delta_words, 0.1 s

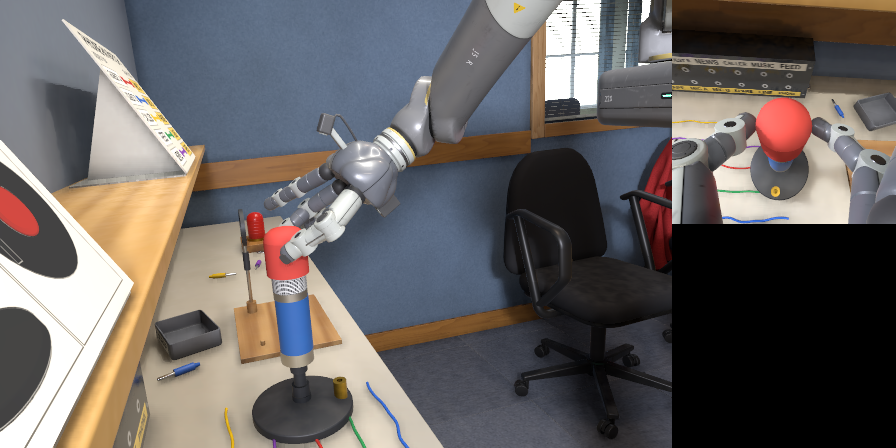R -76 166 626, -80 56 -20, -25 0 97, 56, tips 0 -41 176, 30 125 157, 0 38 178, -30 125 157. Base. Camera 430, -2 23 97, 100 8 0

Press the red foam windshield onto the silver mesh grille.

R right 1 down 14 away 1 tipaway 0 close 2t500501500i500500500m500499500r500499500 B500500500
